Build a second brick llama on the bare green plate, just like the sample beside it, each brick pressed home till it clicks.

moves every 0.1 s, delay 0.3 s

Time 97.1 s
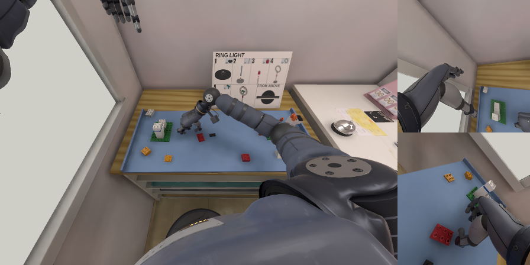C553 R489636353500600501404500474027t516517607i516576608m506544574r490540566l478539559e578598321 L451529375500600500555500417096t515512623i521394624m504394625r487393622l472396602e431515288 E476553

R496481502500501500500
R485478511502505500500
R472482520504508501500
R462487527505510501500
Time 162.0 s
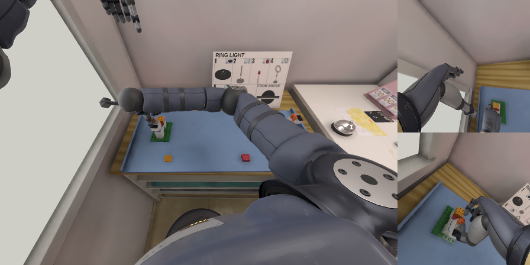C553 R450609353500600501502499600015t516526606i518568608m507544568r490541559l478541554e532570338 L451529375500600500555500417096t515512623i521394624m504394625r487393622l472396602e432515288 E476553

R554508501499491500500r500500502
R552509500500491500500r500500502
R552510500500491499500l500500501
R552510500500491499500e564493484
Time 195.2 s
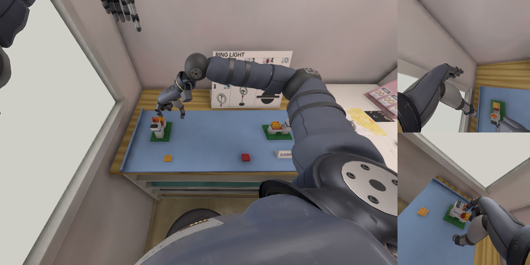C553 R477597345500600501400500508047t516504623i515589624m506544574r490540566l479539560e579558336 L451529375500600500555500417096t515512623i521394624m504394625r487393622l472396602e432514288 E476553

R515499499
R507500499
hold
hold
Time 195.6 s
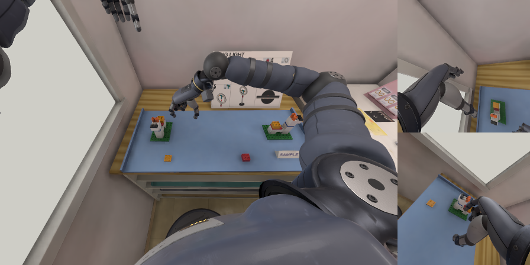C553 R486596344500600500400500508047t515504623i515589624m506544574r490540566l479539560e588557333 L450529375500600500555500417096t515512623i521394624m504394625r487393622l472396602e432514288 E476553

hold
hold
hold
hold
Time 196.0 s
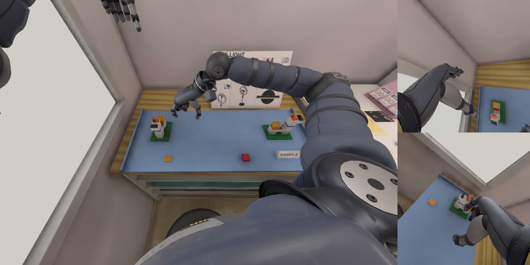C553 R488596344500600500400500508047t515504623i515589624m506544574r490540566l479539560e590557332 L450529375500600500555500417096t515512623i521394624m504394625r487393622l472396602e432514288 E476553

hold
hold
hold
hold
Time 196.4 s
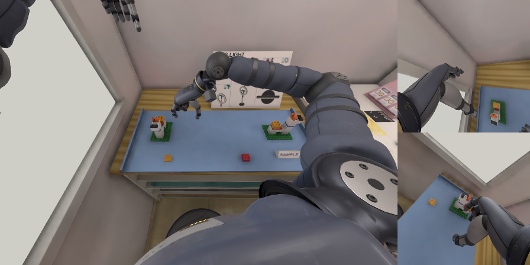C553 R487596344500600500400500508047t515504623i515589624m506544574r490540566l479539560e590557332 L450529375500600500555500417096t515512623i521394624m504394625r487393622l472396602e432514288 E476553

hold
hold
hold
hold
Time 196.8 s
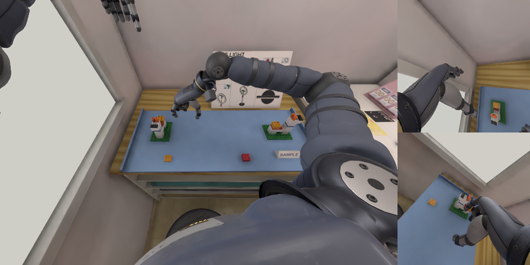C553 R487596344500600500400500508047t515504623i515589624m506544574r490540566l479539560e590557332 L450529375500600500555500417096t515512623i521394624m504394625r487393622l472396602e432514288 E476553

done
